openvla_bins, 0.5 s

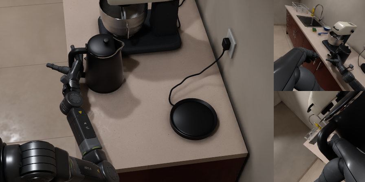R -289 -131 1751, -67 -55 50, 73 -59 34, 96, tips 15 -12 123, 21 106 124, 4 106 125, -13 107 122, -28 104 102. L -570 -94 1392, 78 45 44, -9 77 -63, 96, tips 15 12 123, 21 -106 124, 4 -106 125, -13 -107 122, -28 -104 102. Camera 1445, 3 -61 -79

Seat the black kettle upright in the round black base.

122 123 133 125 115 95 255 128 128 128 128 128 128 128 128 128 128 128 128 128 128 128 128 128 128 128 128 128 255 128 128 128 128 128 128 128 128 128 128 128 128 128 128 128
